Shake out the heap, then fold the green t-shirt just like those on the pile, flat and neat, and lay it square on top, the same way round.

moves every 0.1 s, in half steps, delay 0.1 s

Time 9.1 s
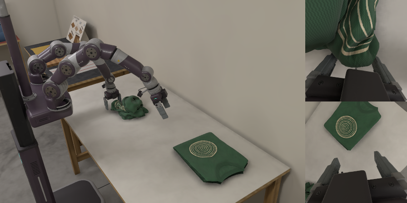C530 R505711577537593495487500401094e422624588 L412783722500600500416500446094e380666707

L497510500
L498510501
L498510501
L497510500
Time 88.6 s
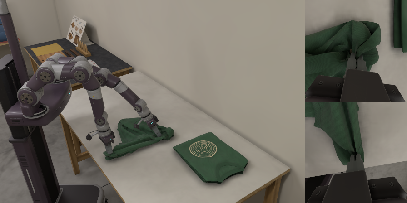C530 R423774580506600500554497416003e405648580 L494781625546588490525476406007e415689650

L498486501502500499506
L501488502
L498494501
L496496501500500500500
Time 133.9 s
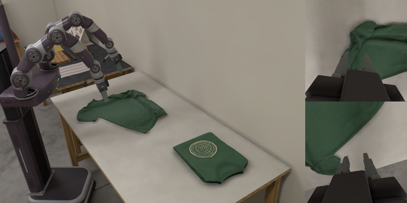C530 R413734659513599504539498408039e362622646 L426729759523597509539499408038e365624741

hold
hold
hold
hold
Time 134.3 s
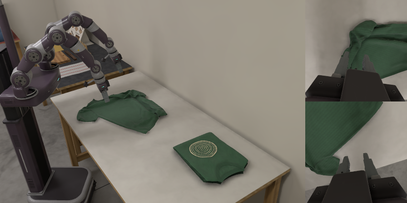C530 R413734659514599503539498408039e362622646 L426729760523597508538499408038e365624741

B501497503
B506489510
L497496497 B512478521
B519468532
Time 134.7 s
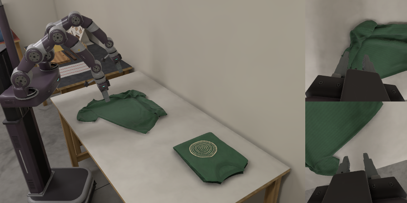C530 R415733659514599503542497409039e366622643 L425729760523597509541498409038e365624738

B524459541
B528452547
B531447552
B532446554
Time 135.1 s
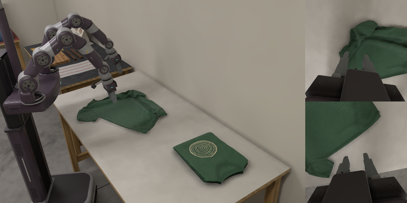C530 R430734654513599506555498417039e381622633 L424729755521597513555499417038e367624727

B531448552
R498498501 B529452548
B525457542
B520465534
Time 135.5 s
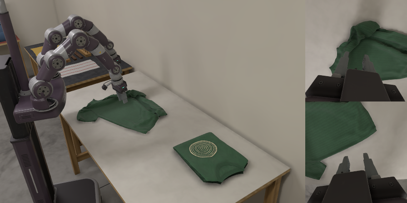C530 R444734653512599508566498425039e399622625 L424729752519597516566499425038e371624716

B514476524
B508487513
hold
hold
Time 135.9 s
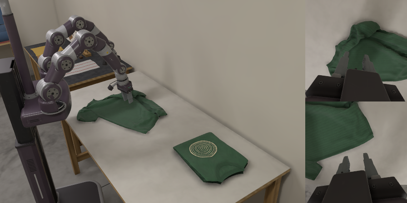C530 R447734653512599508569498428039e405622623 L424729752518597516569499427038e373624713

hold
hold
hold
B500501499
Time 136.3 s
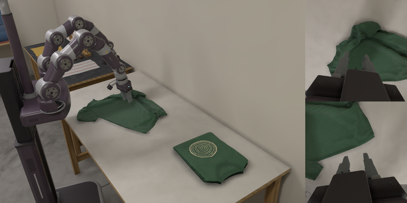C530 R447734653512599508569498428039e405622623 L424729752519597516569499427038e373624713

B497506494
B491516485
B485528474
B481539464
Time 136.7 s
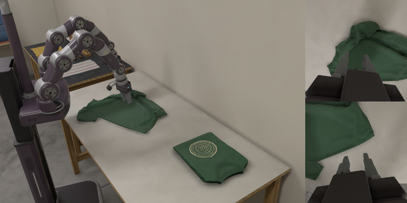C530 R444734652512599508566498425039e399622625 L424728752519597516565499424038e371624716

B477548457
B474553452
B473556449
B474556449
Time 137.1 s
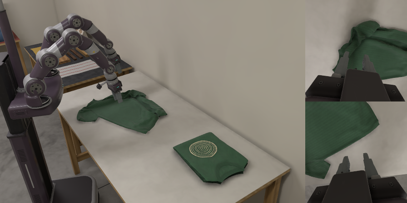C530 R428734655513599506554498416039e381622634 L423729757521597512554499416038e367624728

B475553451
B477546457
B481539464
B486529473
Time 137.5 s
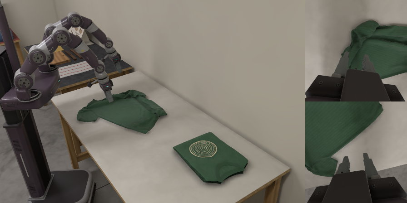C530 R415734660514599504542497409039e366622644 L424729761523597509542499409038e364625739

B491517484
hold
hold
hold
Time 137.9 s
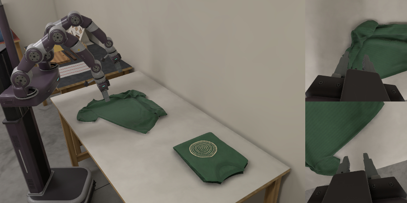C530 R413734660514599504540498408039e363622646 L425729761523597509540499408038e364624741

hold
hold
hold
hold
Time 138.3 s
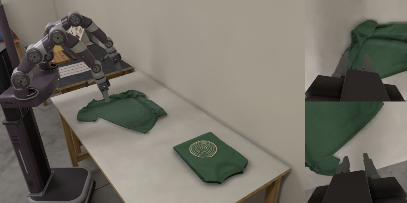C530 R413734660514599503540498408039e363622646 L424729761523597509540499408038e364624741

hold
hold
hold
R477512520500498500500 L498512501500498500500
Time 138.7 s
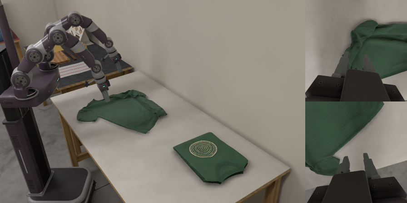C530 R413734660514599504540498408039e363622646 L425729761523597509540499408038e364624741

R456524541500496503500 L498528504
R450528549498494504500 L499534508498496501500
R449530548498494504500 L501534507
R449530548500494503500 L501532504499496498500
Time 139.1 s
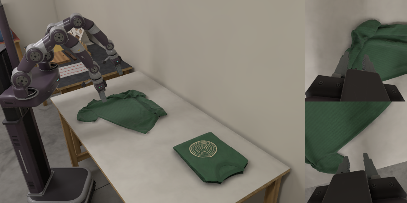C530 R404740670511599503544497410039e362624653 L425736762522597508542498409038e367629743

R449528548500494503497 L500532503499496498497
R449528548500494503500 L498532504500496500500
R450530546500494503500 L500532506500496500500
R450530546500494503500 L500532506
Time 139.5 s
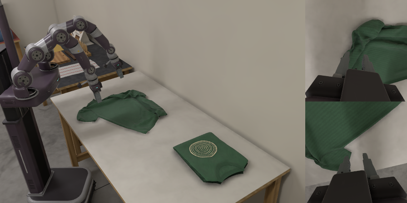C530 R393747680509600502548497412036e360627662 L426744764522597508545498411035e370635745

R450530546501494504500 L500534506500496500500
R449528548501494504500 L500532506500496500500
R449528548500494503497 L501532504499496498497
R449530548500494503500 L500532503497496500497
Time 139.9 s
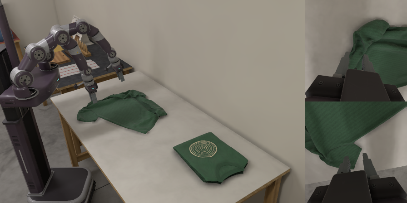C530 R382753691507600502552498414033e356632672 L426751765521597508547497412032e373641746

R450530546500494503500 L500532506
R450528546501494504500 L500532506500496500500
R449528545501494504500 L501532504500496500500
R449528548500494503500 L500532503500496500500
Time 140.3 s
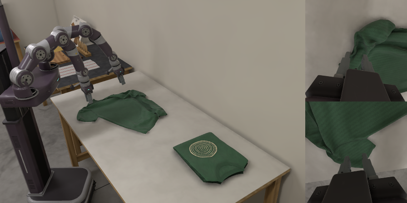C530 R370761703504600501556499417033e352638681 L427760767520598508550496414032e375648748

R449530548498494504497 L501532504
R449530548501494504497 L500532506500496500500
R450528546501494504500 L500532506498496501497
R450528546500494503500 L501532504497496500500
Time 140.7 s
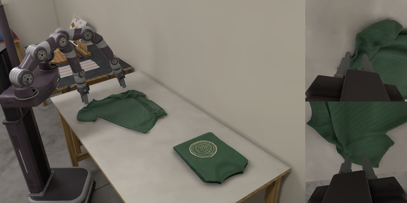C530 R360768713501600500560499420030e346645690 L427768768519598507552496415029e377654750

R453526544500496503500 L500530503
R470516526 L498518501502498499500
R490504506501498502500
R499498498
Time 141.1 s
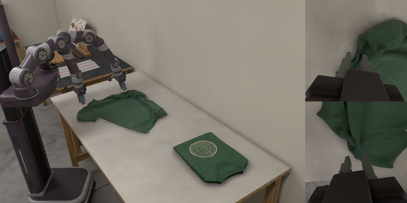C530 R355771718500600500561500421030e341649695 L427772769520598508554496416029e378659750

L499496498
R499498498500498500503 L500498500
R493506495500488500500 L507502505499498498500
R488514489502476499504 L514506507500496497500
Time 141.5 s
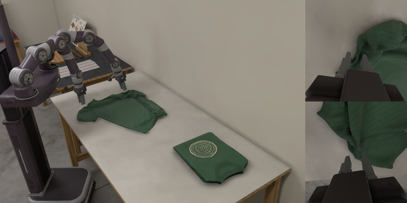C530 R354772718500600500566500425030e341649695 L429772770520598507554495416029e378659751

R485518486502470499500 L518506508500496497500
R485516486500470500506 L518506508502496496503
R484516488500470500500 L518506508502496496500
R485518489500472500500 L518508508500496497500
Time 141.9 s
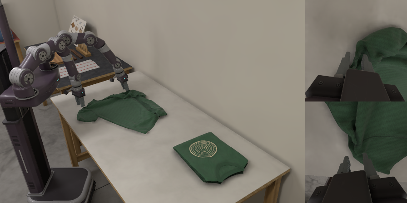C530 R351776715500600500581500442036e341652696 L433774772522597509557494418032e380663751

R491520492500482500500 L511512506
R496520495 L504516502502498499500
R499518498 L503518500
R499518498 L502520499
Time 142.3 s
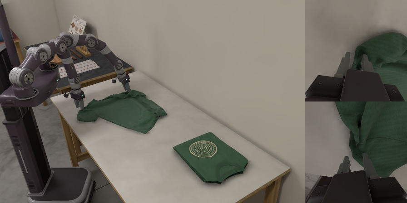C530 R351780715500600500584500446036e341656697 L435778773522597509558495419032e380668752

R497520500 L501518502
R497518497 L500516500
R499510498 L500508500
hold
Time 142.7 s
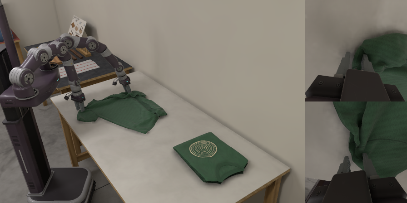C530 R351784715500600500584500446036e341659697 L435782773522597509558495419032e381672752

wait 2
L499498498
R499500498
R499502498
hold
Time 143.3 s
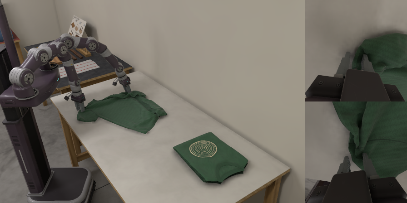C530 R351784715500600500584500446036e341660697 L435782773522597509558494419032e381672752

R497500497
R499502498
hold
R499500498
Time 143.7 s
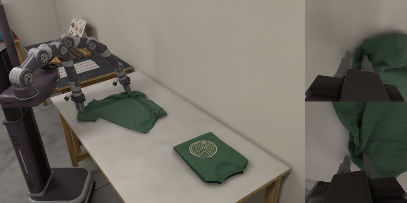C530 R351785715500600500584500446036e341660697 L435782773522597509558494419032e381672752

R497500500500500500493
hold
hold
R499500498
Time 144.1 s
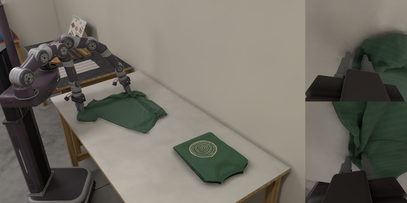C530 R351785715500600500584500446029e341661698 L435782773522597509558494419032e381672752

R499500498502500499493
hold
hold
R497500497
